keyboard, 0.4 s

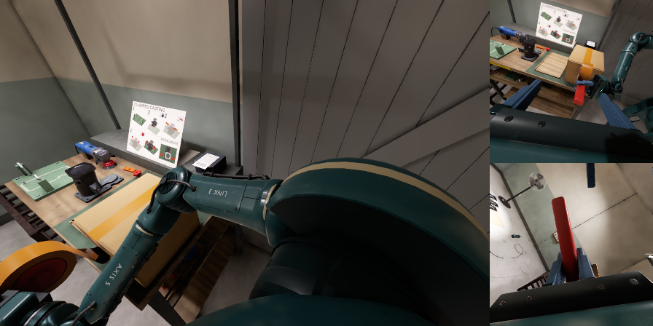R -507 394 72, -99 -14 1, 14 -96 25, 22. L -591 255 -50, 27 42 86, 95 1 -31, 110. Base. Head -53 35. Camera 607, 0 58 82, 100 0 0

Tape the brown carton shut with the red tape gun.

R> r3 k1 j1 x22
